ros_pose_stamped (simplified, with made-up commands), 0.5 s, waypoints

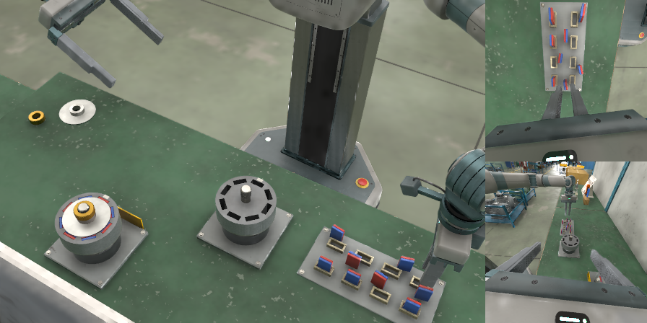R 628 -98 319, -4 86 -51, 100 1 -5, 128. L 601 523 88, 1 0 -100, -98 -21 -1, 21. Camera 1182 504 936, -55 -36 -75, -55 84 0
right_pose: {position: {x: 0.6280, y: -0.0982, z: 0.3189}, orientation: {x: -0.620, y: -0.610, z: -0.329, w: 0.368}}
right_gripper: {position: 0.1280}
left_pose: {position: {x: 0.6014, y: 0.5230, z: 0.0885}, orientation: {x: -0.777, y: 0.630, z: -0.006, w: 0.003}}
left_gripper: {position: 0.0210}

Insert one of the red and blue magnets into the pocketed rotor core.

right_pose: {position: {x: 0.6276, y: -0.0976, z: 0.3193}, orientation: {x: -0.619, y: -0.610, z: -0.330, w: 0.368}}
left_pose: {position: {x: 0.6034, y: 0.5311, z: 0.0707}, orientation: {x: -0.779, y: 0.627, z: -0.001, w: 0.001}}
